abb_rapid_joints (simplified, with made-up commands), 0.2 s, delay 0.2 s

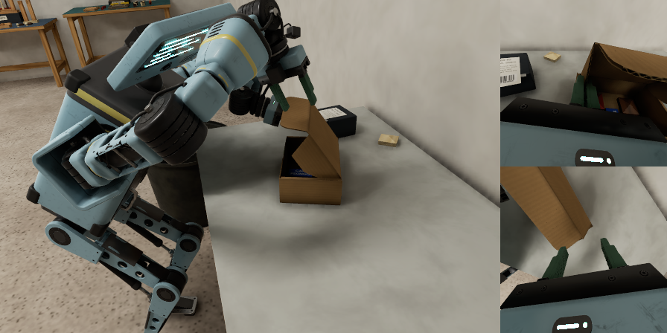R joints 154 27 -78 88 96 -99 -9, 568 -114 1084, 39 9 -92, 88 -33 34, 62. L joints 148 34 -111 131 24 -84 104, 583 110 943, 96 -5 -28, -6 -100 -4, 2. Torso joints 255. Base. Camera 597 -923 1396, -16 84 -51, 99 15 -7
T_ROB_R: MoveAbsJ [153.7,27.4,-78.3,87.6,96.3,-99.2,-9.1], v10, fine, tool0;
T_ROB_R: g_MoveTo 61.9;
T_ROB_L: MoveAbsJ [148.2,34.1,-110.9,130.7,24.2,-84.0,104.4], v10, fine, tool0;
T_ROB_L: g_MoveTo 2.5;
Set_torso [254.9];
Set_base [0.0,0.0,0.0];

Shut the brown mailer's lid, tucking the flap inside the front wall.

T_ROB_R: MoveAbsJ [153.9,8.8,-81.9,65.9,99.6,-105.0,-29.8], v500, fine, tool0;
T_ROB_L: MoveAbsJ [148.2,34.2,-110.9,130.6,24.6,-83.8,104.2], v10, fine, tool0;
T_ROB_L: g_MoveTo 4.2;
